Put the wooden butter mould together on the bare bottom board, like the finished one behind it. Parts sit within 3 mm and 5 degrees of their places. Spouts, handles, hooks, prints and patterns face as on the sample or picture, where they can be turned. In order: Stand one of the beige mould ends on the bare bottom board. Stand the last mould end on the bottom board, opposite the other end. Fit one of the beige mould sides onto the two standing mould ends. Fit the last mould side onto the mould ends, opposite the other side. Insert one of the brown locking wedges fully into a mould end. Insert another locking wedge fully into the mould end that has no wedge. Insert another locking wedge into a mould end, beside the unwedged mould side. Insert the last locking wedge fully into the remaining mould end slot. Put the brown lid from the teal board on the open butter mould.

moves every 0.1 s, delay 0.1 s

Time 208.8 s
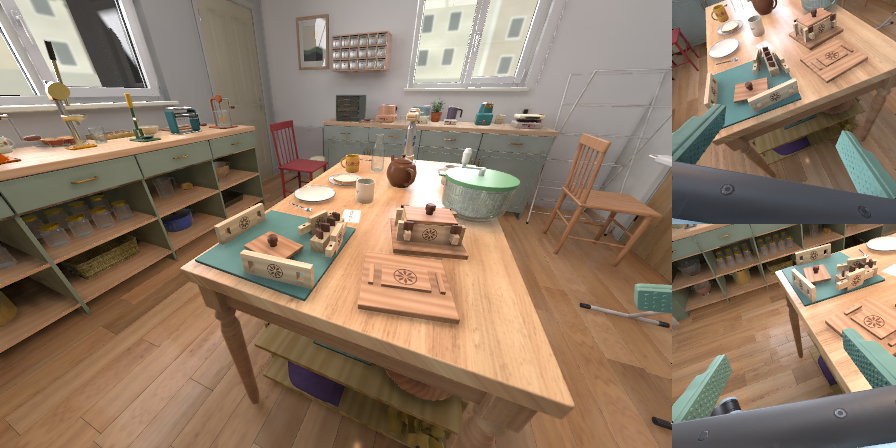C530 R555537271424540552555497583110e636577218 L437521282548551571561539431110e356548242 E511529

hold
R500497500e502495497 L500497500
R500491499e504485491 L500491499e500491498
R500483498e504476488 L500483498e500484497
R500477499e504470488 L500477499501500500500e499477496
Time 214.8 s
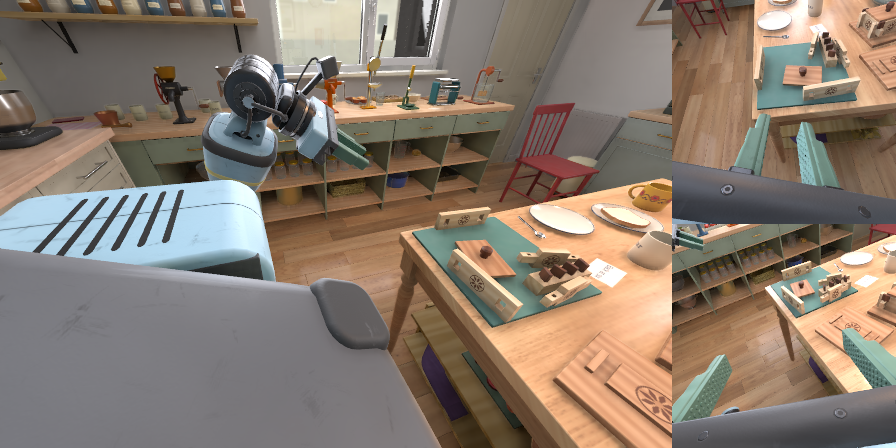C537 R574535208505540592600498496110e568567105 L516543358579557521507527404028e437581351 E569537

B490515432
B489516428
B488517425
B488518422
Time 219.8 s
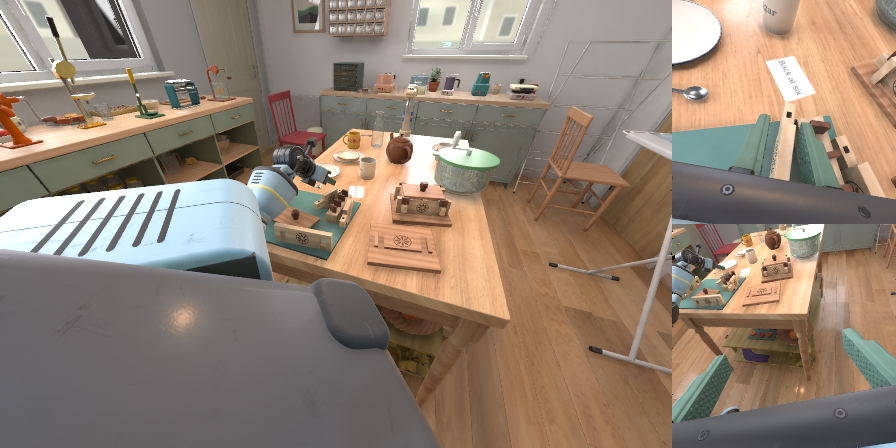C537 R574535208505540592600498496110e565567103 L497598444552562559575500433028e443595345 E569537

L502521498
L500520499500500500500
L500516499e503508495
L500508500
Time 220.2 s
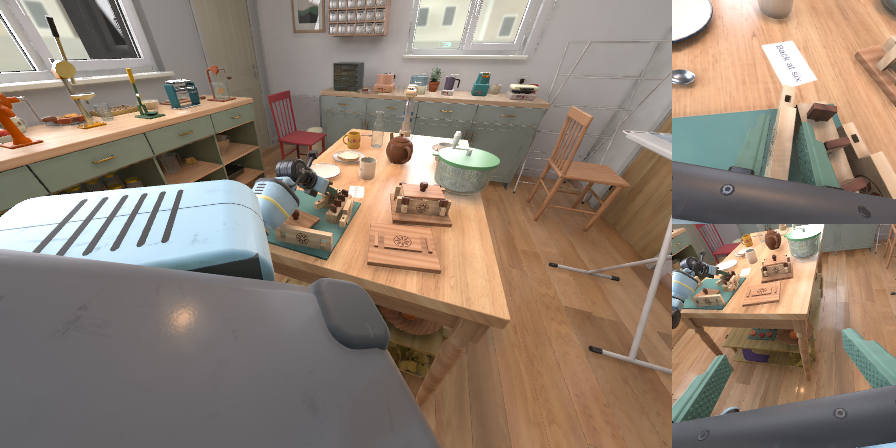C537 R574535208505540592600498496110e565567103 L498607442553562558574500433028e443598342 E569537

L500503500
hold
L500500500500500500472
hold
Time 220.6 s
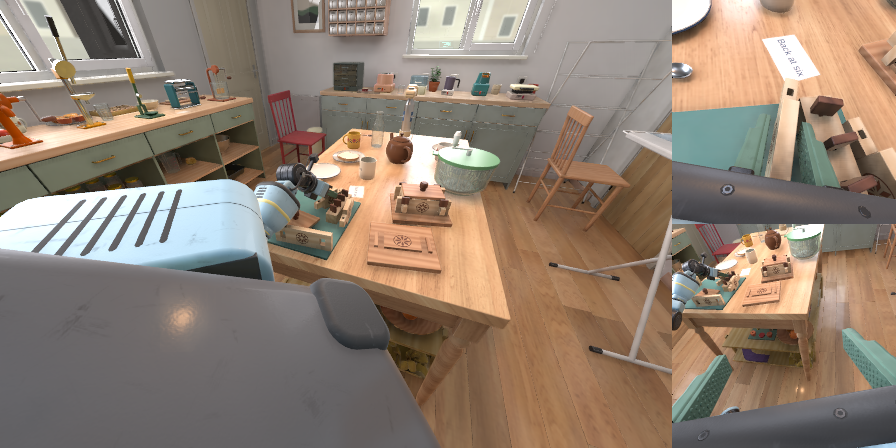C537 R574534208505540592600498496110e565567103 L498609442553562558574500433028e444600341 E569537

hold
hold
hold
hold
L500491500
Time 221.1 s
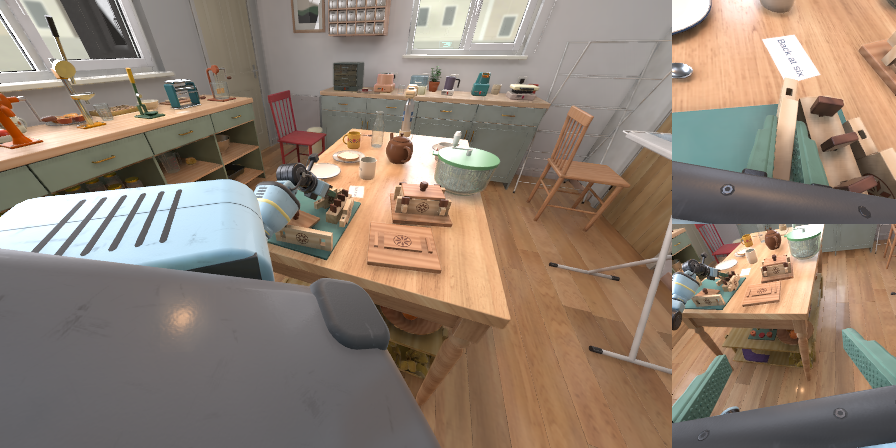C537 R574534208505540592600498496110e565567103 L498609442553562558574500433016e444600341 E569537

L500481500
L500471500
L501466499
L508465493500498500500e502492507
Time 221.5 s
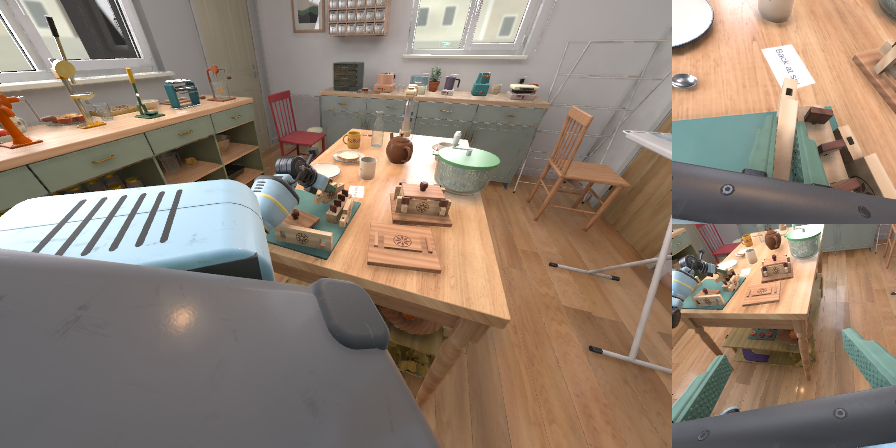C537 R574534208505540592600498496110e565567103 L498602442553561559574500433016e443597343 E569537

L518470485500496500500
L529481477500493500500
L537490471500491500500
L540497468500491500500e516510496
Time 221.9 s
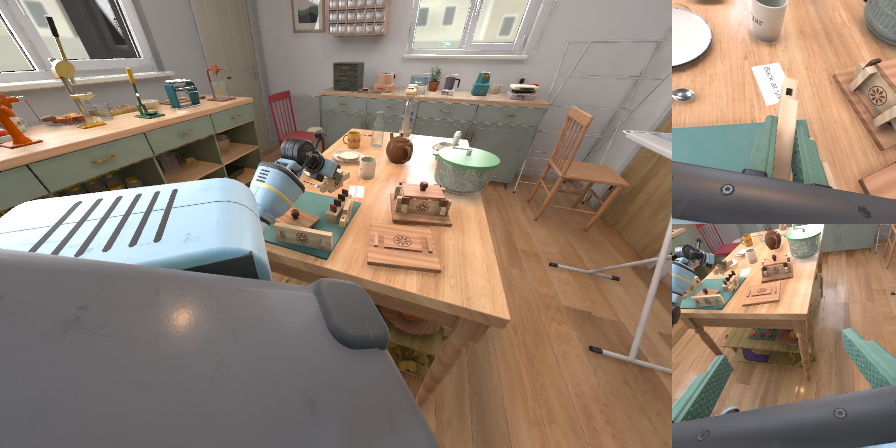C537 R574534208505540592600498496110e565567103 L506589436549562562578500438016e445595345 E569537

L540498468500491500500e520509497
L540499468500491500500e519505500
L540499468500491500500e512494507
L540499468500491499500e506482515
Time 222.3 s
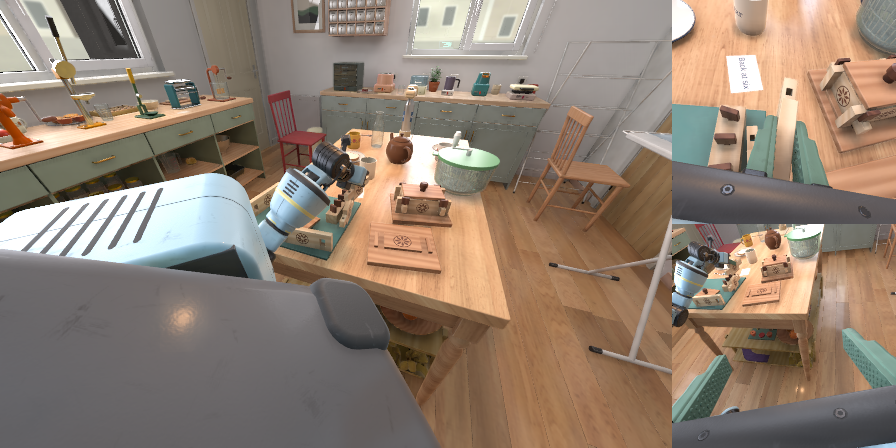C537 R574535208505540592600498496110e565567103 L523589422540562568586500449016e452599344 E569537

L539499468500491499500e508475520
L540500467500491500500e518474520
L539501467499491500500e528477516
L537501469499492499500e532479513
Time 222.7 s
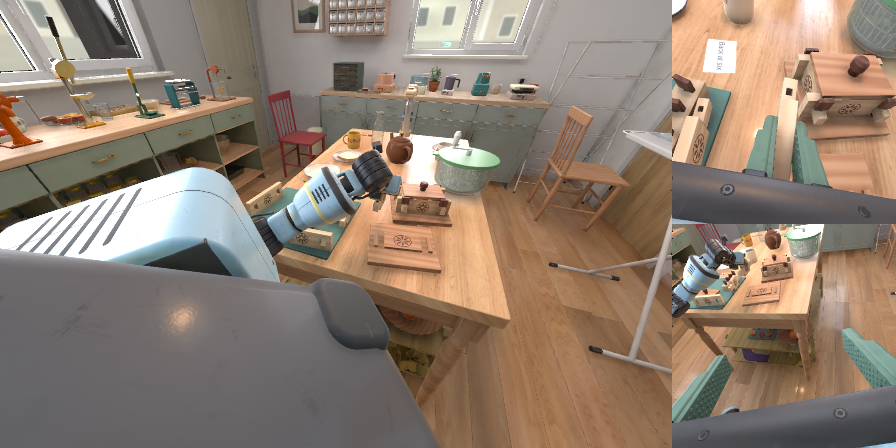C537 R574534208505540592600497496110e565567103 L541588407529561573593501462016e458589352 E569537

L535503471500492499500e533479511
L533506472500492500500e535479508
L534509472499493500500e538481504
L532514473499494500500e537486500
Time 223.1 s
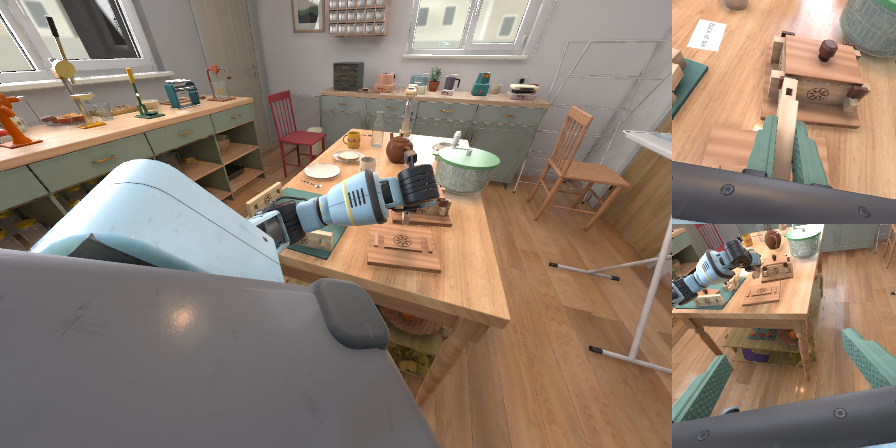C537 R574534208505540592600498496110e565567103 L556590395520561577597500475016e473580357 E569537

L527520477500494500500e532492497
L519523484500496500500e523497496
L510520492500498500500e510500497
L503514497e503500499
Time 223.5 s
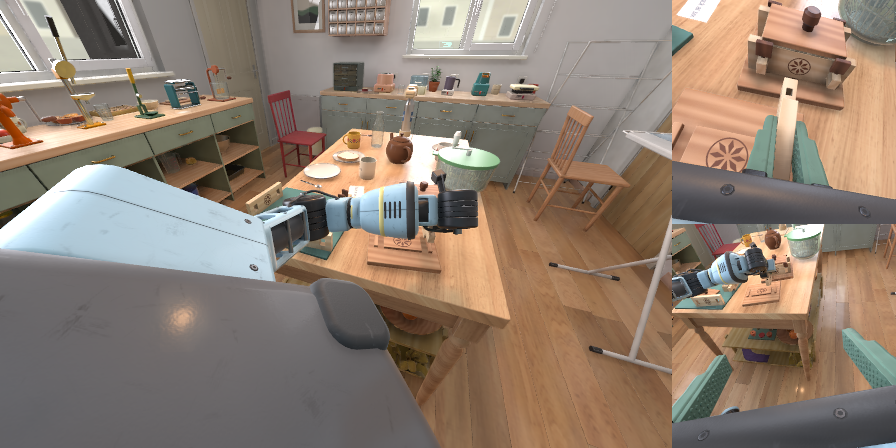C537 R574534208505540592600498496110e564567103 L568598385513561578599500484016e486576356 E569537

hold
hold
hold
L500507498500501500500e498498501
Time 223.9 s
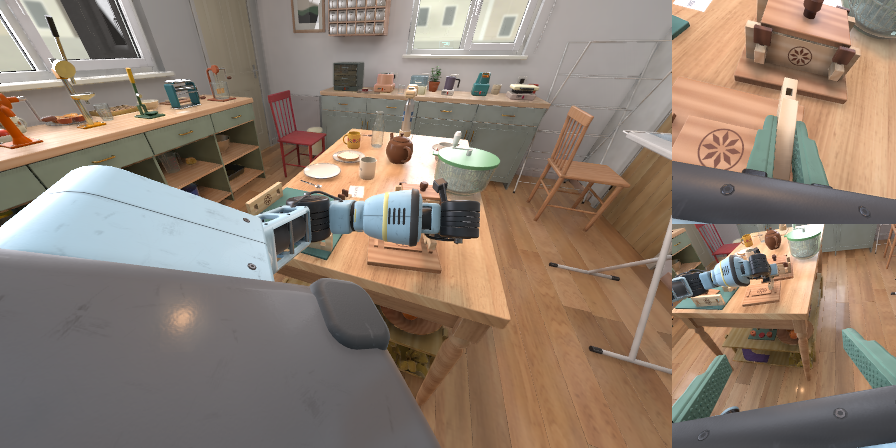C537 R574534208505540592600498496110e565567103 L569601384512562578599500485016e487576356 E569537

L499513496499502500500e496495503
L499513497e496496503
L499510499e498497502
L500509499e500497501
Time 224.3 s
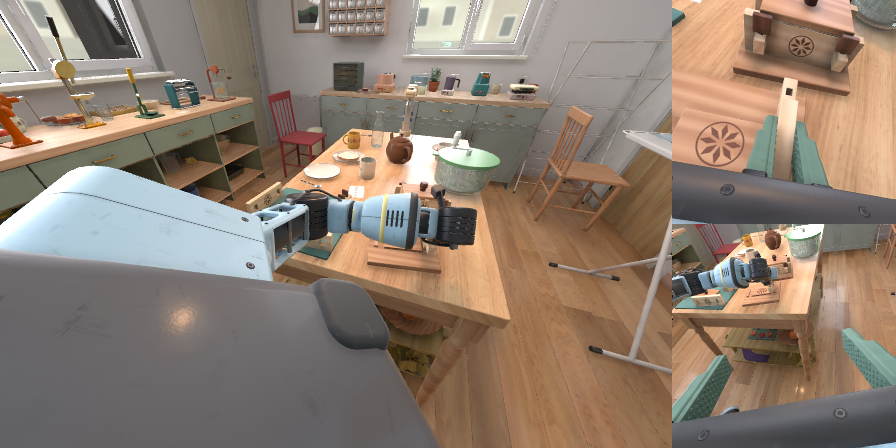C537 R574534208505540592600497496110e565567103 L568606383514562577599500483016e486575357 E569537

L500508500e500498500
L500505500e500499500
hold
hold
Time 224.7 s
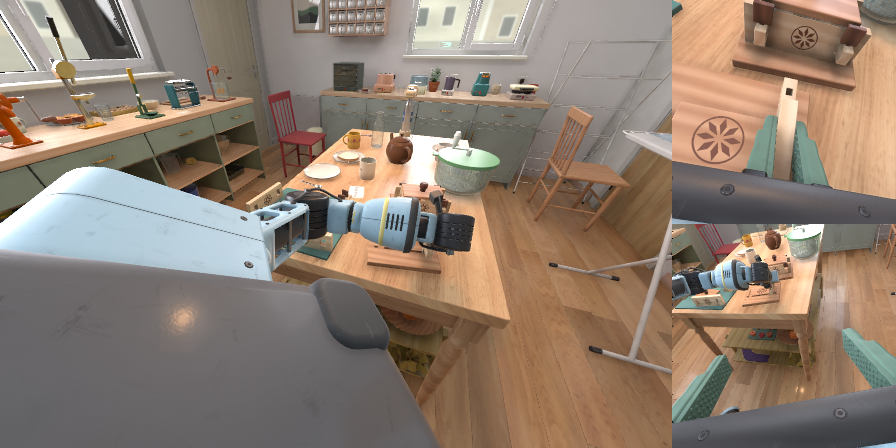C537 R574535208505540592600497496110e564567103 L568609383514562577599500483016e486574357 E569537

hold
L500500500500500500512
hold
hold
hold
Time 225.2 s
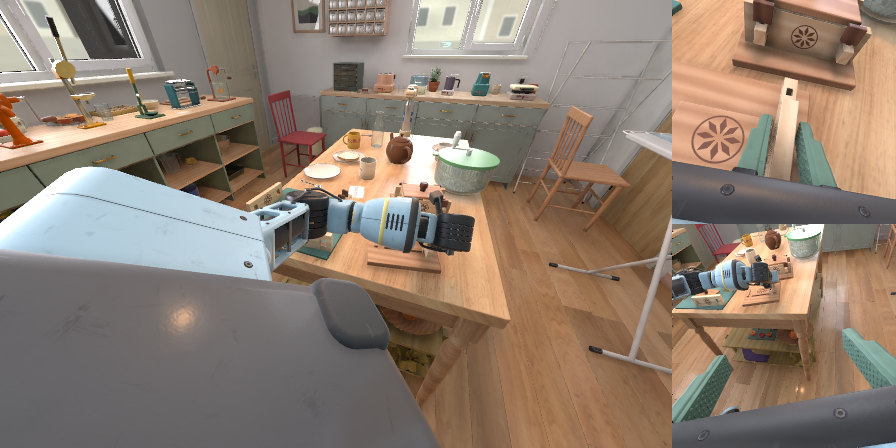C537 R574535208505540592600498496110e564567103 L568609383514562577599500483028e486574357 E569537

hold
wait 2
L500491500e500492503
L499481501e498484506
L491472506500501500500
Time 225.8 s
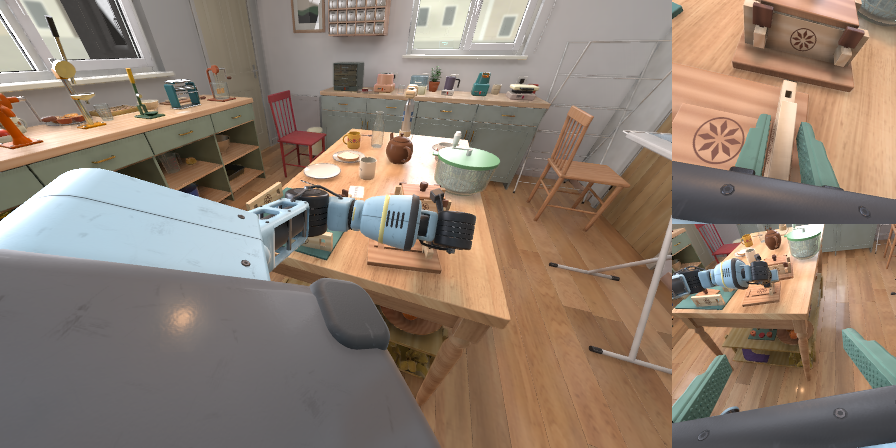C537 R574534208505540592600498496110e564567103 L568606383514562577598500483028e486573357 E569537

L481471512499501501500
L469479520498501501500
L459490526498502500500
L454496529498503500500
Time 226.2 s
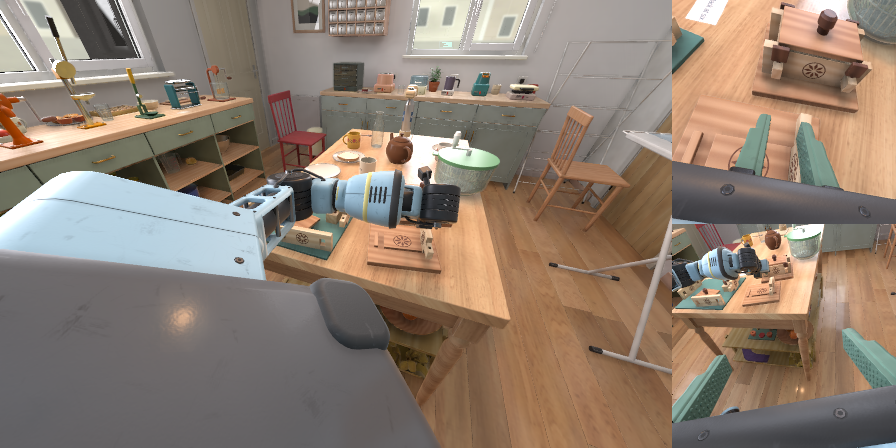C537 R574535208505540592600498496110e564567103 L558596390515564576598500481028e477565361 E569537

L453498530498503501500
L454499530498502501500
L455500529497502500500
L454500529497502500500
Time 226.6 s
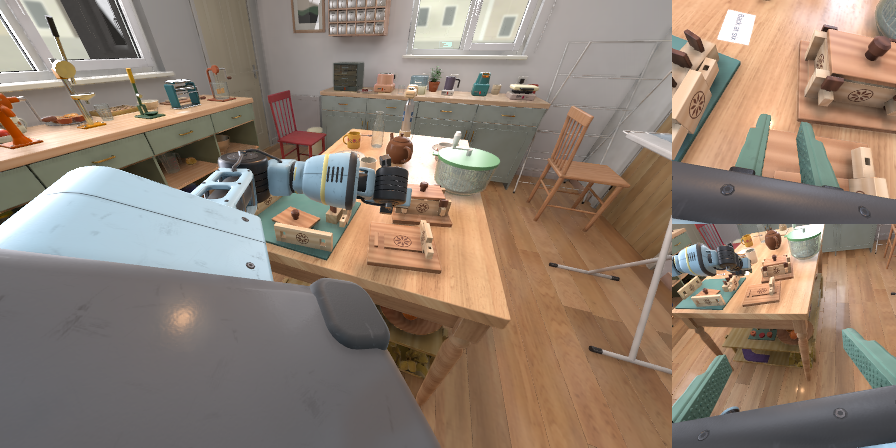C537 R574534208505540592600498496110e564567103 L538596403517566573597500477028e454555363 E569537

L454501529498502501500
L457503527498502501500
L462505524498502500500
L472507518e482488492
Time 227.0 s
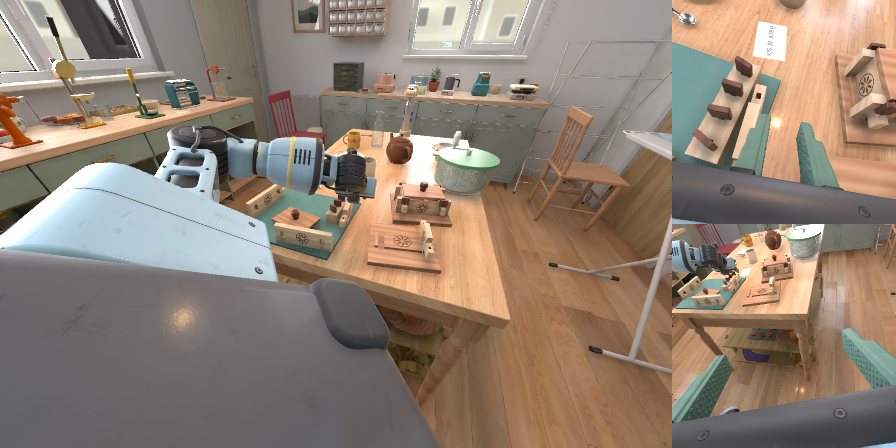C537 R574535208505540592600498496110e565567103 L518596415519569570597500474028e437542359 E569537

L484507510499501500500
L493505505
hold
hold
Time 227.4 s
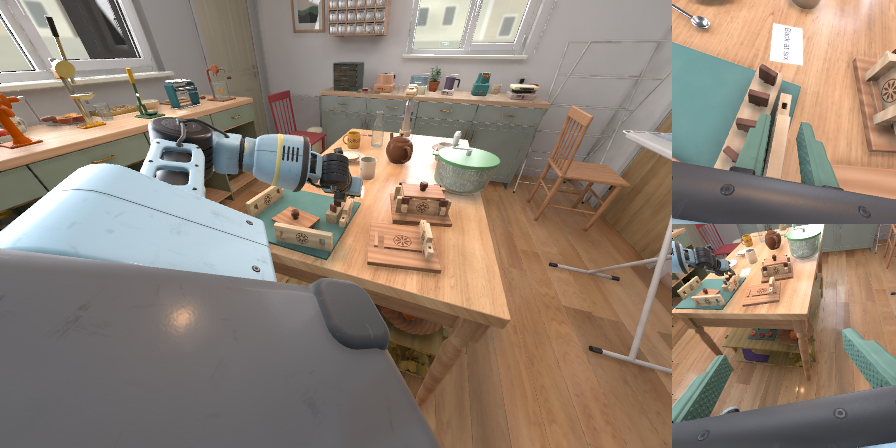C537 R574534208505540592600498496110e565567103 L512599419520569569596499473028e431538357 E569537

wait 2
L501506499
L500511498
L500511498499500501500
L500508499
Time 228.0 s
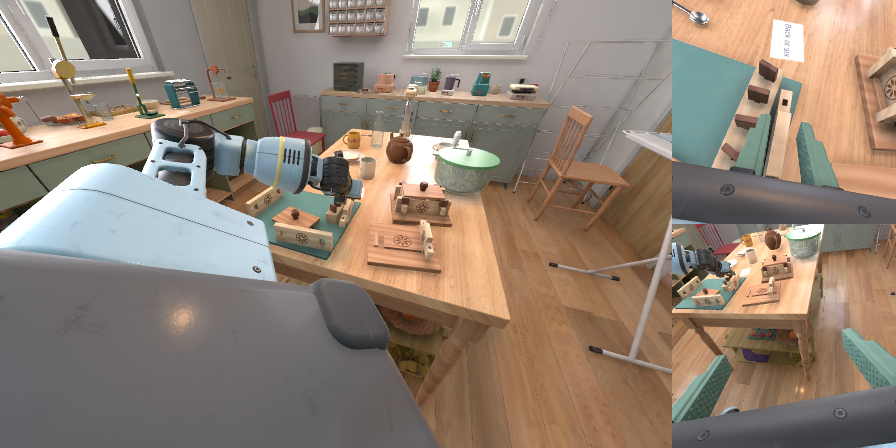C537 R574534208505540592600498496110e565567103 L512601419520570569596500473028e432539357 E569537

L500507500500500500500
L500507500
L500507500
L500507500
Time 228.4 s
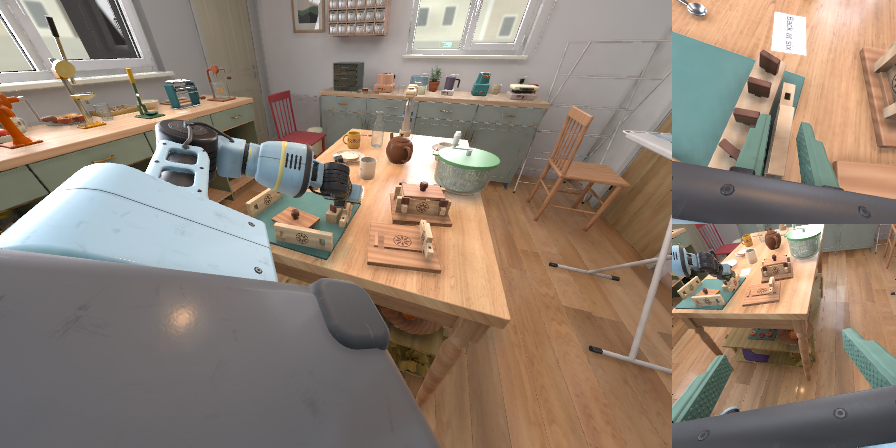C537 R574534208505540592600498496110e565567103 L512604418519570569596500473028e433539357 E569537

L500507500
L500506500
L500506500
L500506500
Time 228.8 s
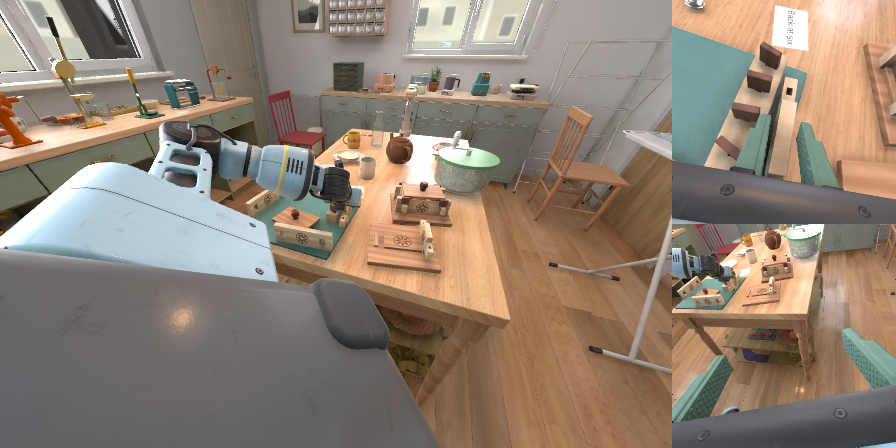C537 R574534208505540592600498496110e565567103 L512607418519570569596500473028e433540358 E569537

hold
hold
L500500500500500500473
hold
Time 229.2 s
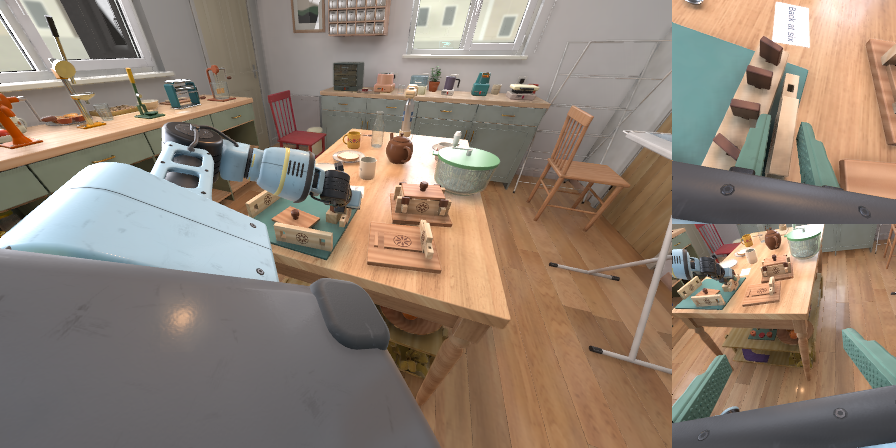C537 R574534208505540592600498496110e565567103 L512609418519570569596500473028e434541358 E569537

hold
hold
hold
hold
L500492500
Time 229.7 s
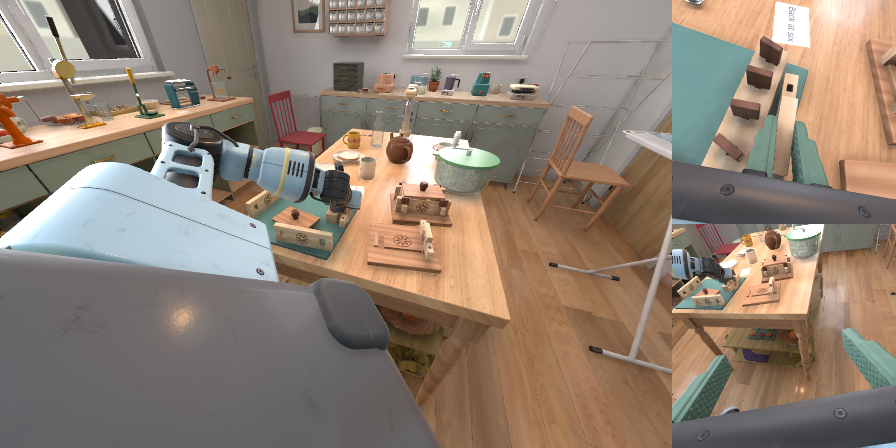C537 R574534208505540592600498496110e565567103 L512609418519570569596500473016e434541358 E569537

L500482500
L500472500
L501467498
L508470490500499500500
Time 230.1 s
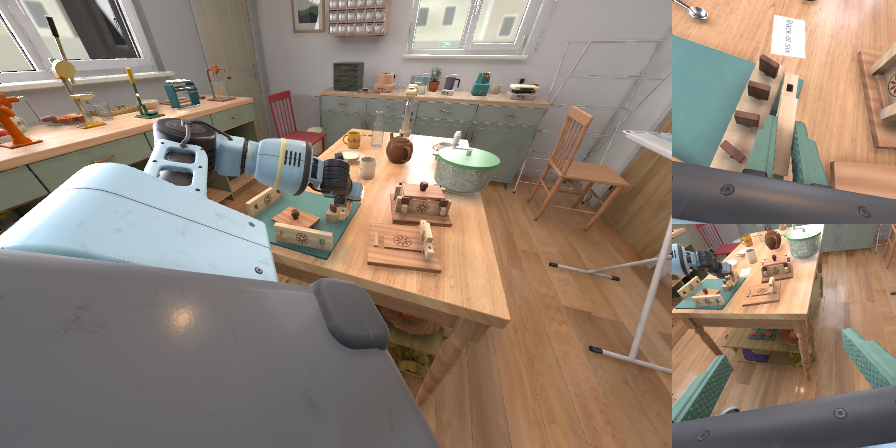C537 R574534208505540592600498496110e565567103 L512600418519570569596500473016e432539357 E569537

L516480480500498500500
L525492470500497500500
L530501463500496500500
L532507461501496500500
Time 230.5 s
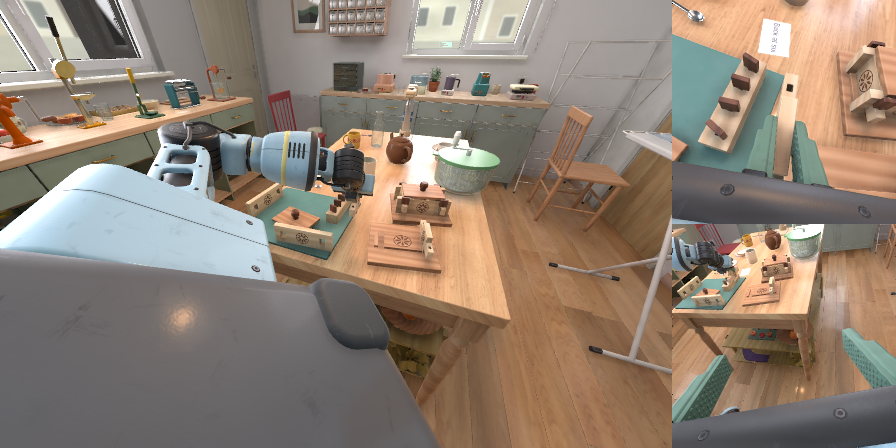C537 R574534208505540592600498496110e565567103 L520593408517570569597500476016e434540358 E569537

L532510462501496500500
L529512465500497500500
L525514469500497500500
L517514479e522514503
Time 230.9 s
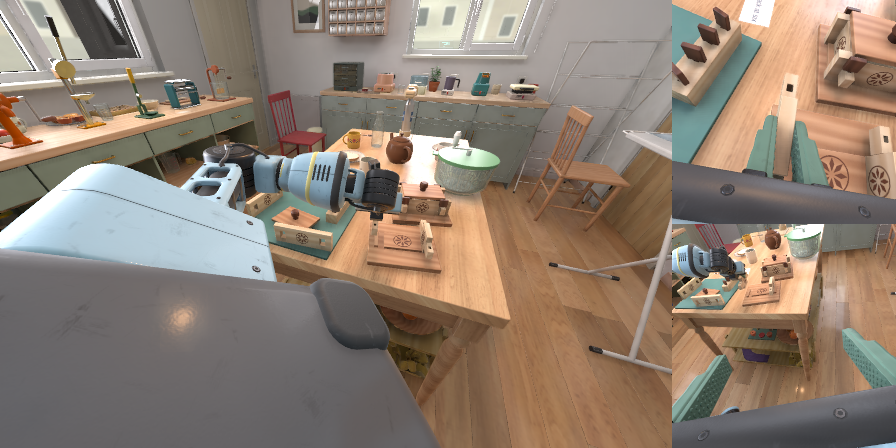C537 R574534208505540592600498496110e565567103 L533598392513570571598500482016e448552362 E569537

L509513489e512507501
hold
L500503499
hold
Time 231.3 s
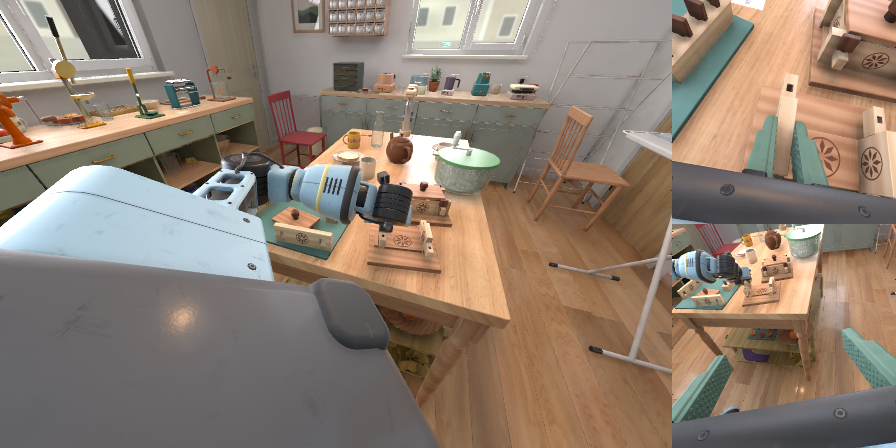C537 R574534208505540592600498496110e565567103 L537602387512569571598500483016e455556363 E569537

hold
L500504499
L500509499
L500510499
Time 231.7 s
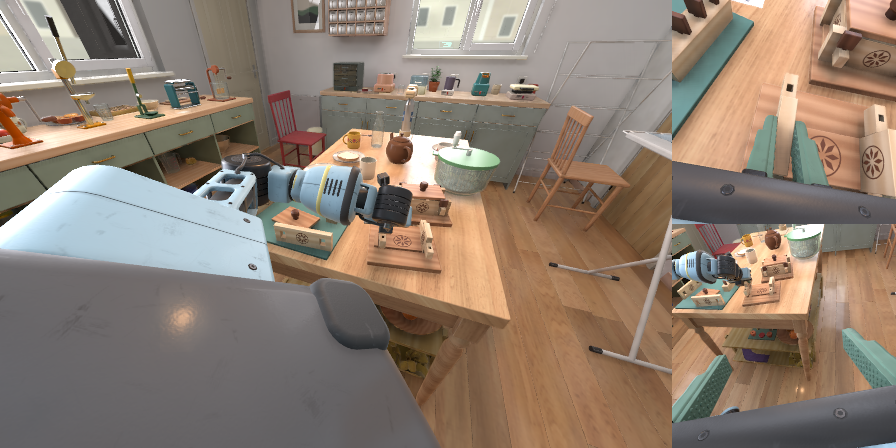C537 R574534208505540592600498496110e565567103 L537603387512570571598500483016e455556363 E569537

L500508500
L500507500
L500507500
hold
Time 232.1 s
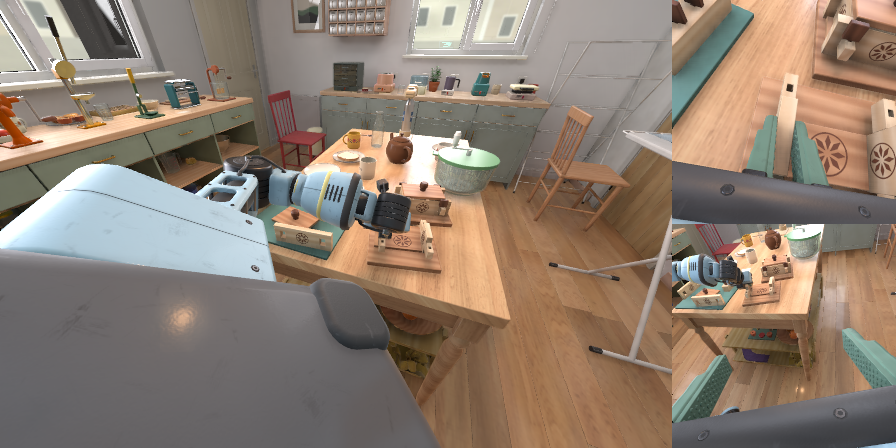C537 R574534208505540592600498496110e565567103 L537607387512570571598500483016e455558363 E569537

L500501500
hold
hold
L500501500500500500512
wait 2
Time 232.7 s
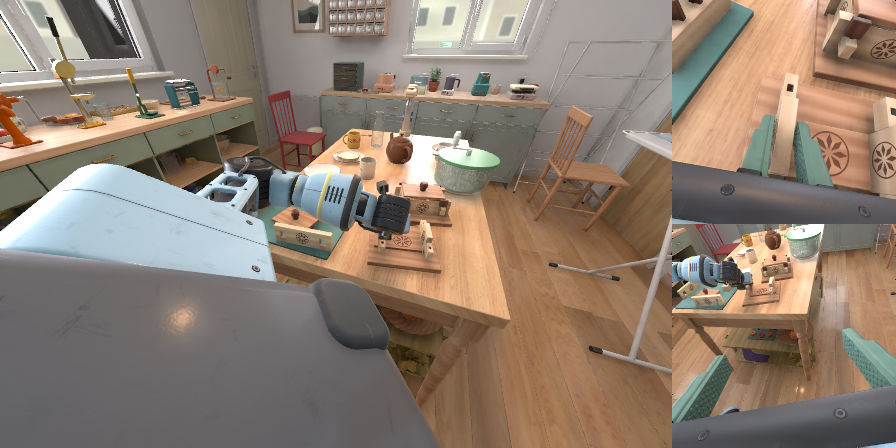C537 R574534208505540592600498496110e565567103 L537608387512570571598500482027e455558363 E569537

hold
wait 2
L500491500
L499481500
L495476500500504500500
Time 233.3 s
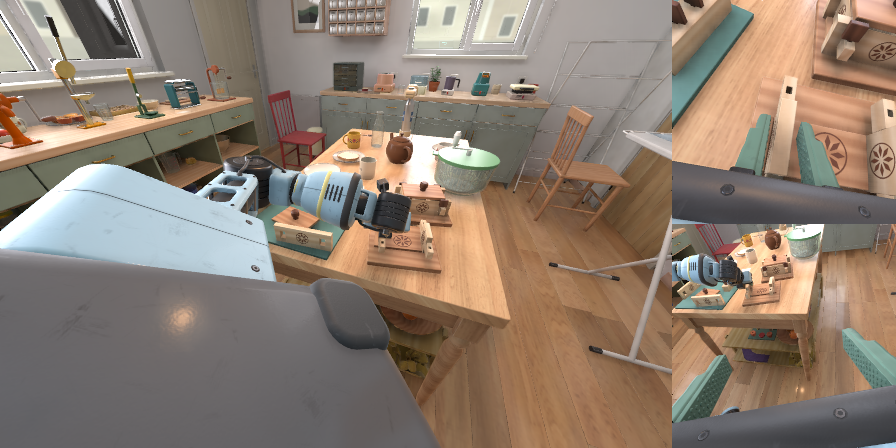C537 R574534208505540592600498496110e565567103 L537605387512570571598500483028e455558363 E569537

L491476500500509500500
L487483500500514500500
L483493499500517500500
L481498499500519500500
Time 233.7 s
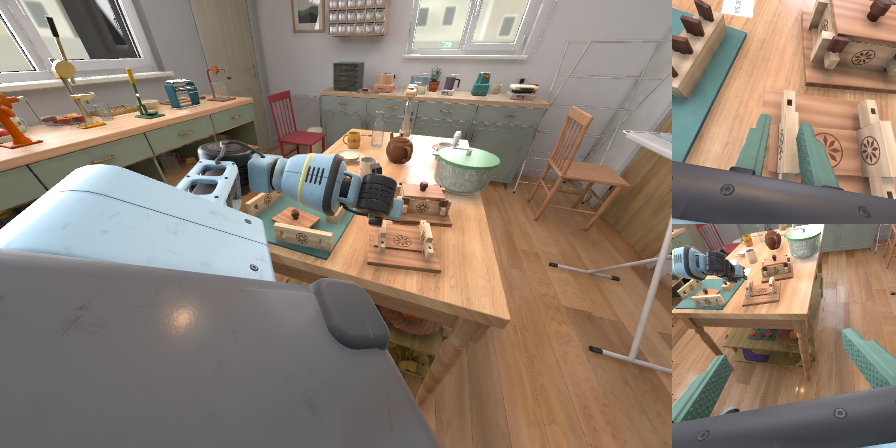C537 R574534208505540592600498496110e565567103 L532597387524569568594500467028e446550362 E569537

L481499499500519500500
L481499499500519500500
L481500499500519500500
L481500498500519500500e471474479
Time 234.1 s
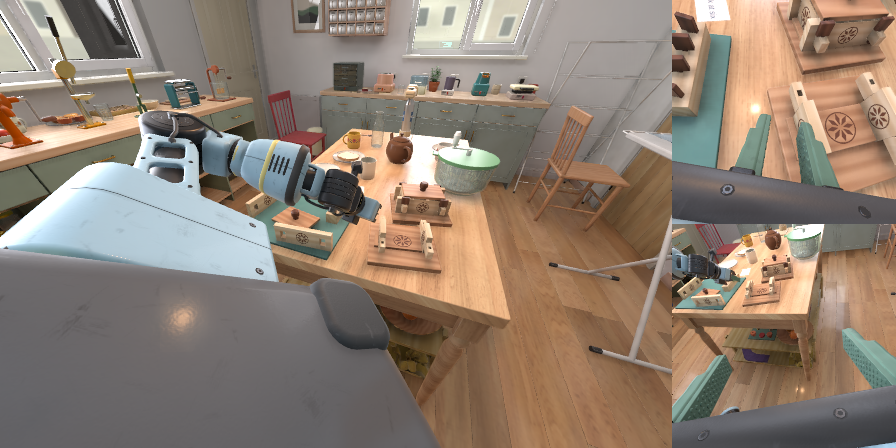C537 R574534208505540592600498496110e565567103 L524596386542569559581501442028e429535355 E569537

L481500498500519500500
L481500498500519500500
L480501497499519500500
L481501497499519500500
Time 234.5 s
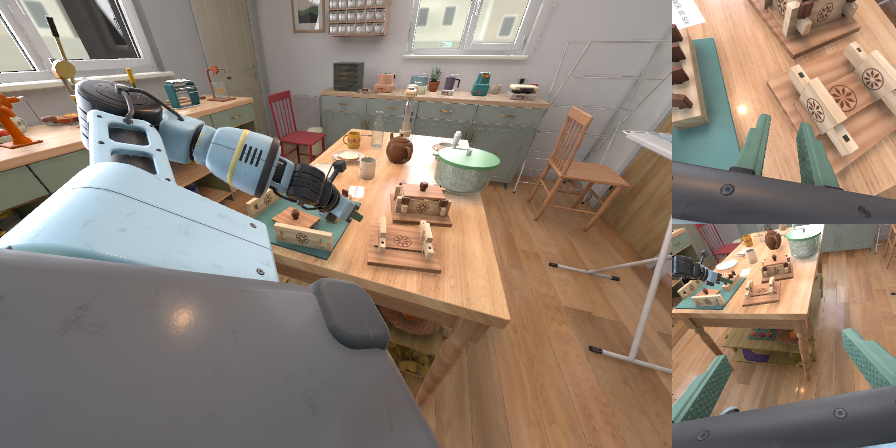C537 R574534208505540592600498496110e565567103 L515596385557569544561501421028e418524346 E569537

L481500497500519499500
L481499497500519499500
L480499497500519500500
L481500497500519500500e526471497
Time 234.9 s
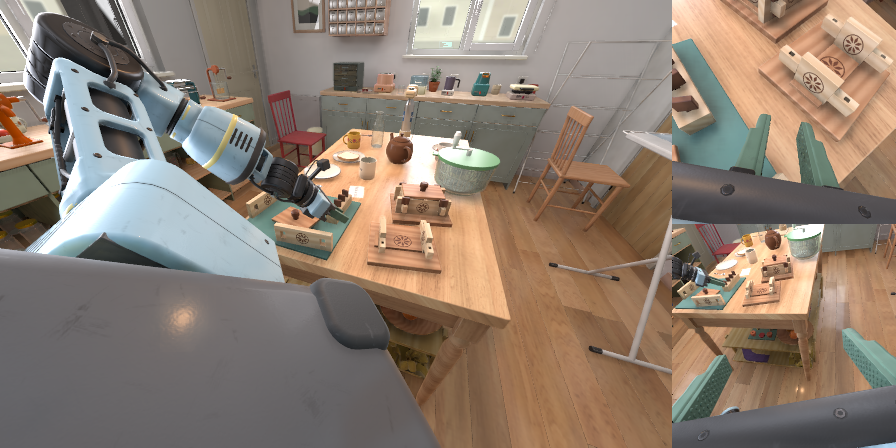C537 R574534208505540592600497496110e565567103 L506596384567569527537500407028e421507340 E569537

L480500496499519499500
L478500496499519499500
L478500496500519500500
L479502496500519500500e515498507
